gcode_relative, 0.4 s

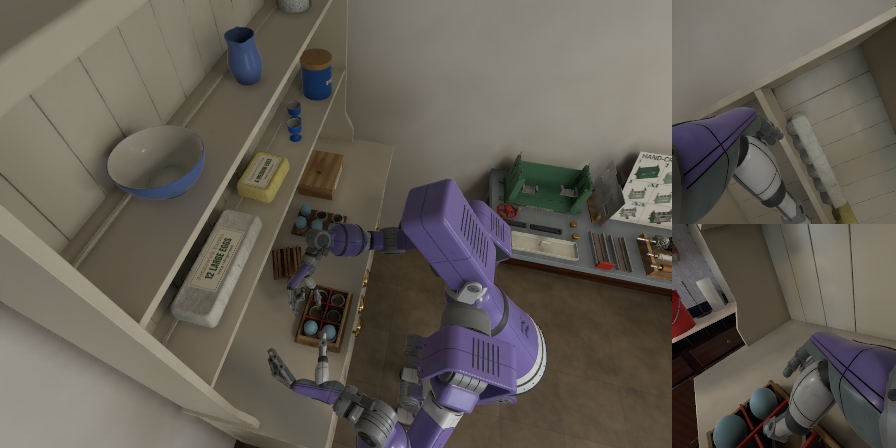R 506 44 88, -46 63 -62, 81 58 -1, 40, tips 14 8 124, 15 82 126, 6 44 73, -10 40 65. L 439 259 394, 54 -84 11, -84 -53 12, 96, tips 15 12 123, 21 -106 124, 4 -106 125, -13 -107 122. Base. Camera 294 497 1197, 14 -58 -80, -97 -24 0

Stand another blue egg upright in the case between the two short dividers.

T1 G91 G1 X37.4 Y-86.6 Z7.9 A-0.9 B-0.4 C-13.6 S37.0
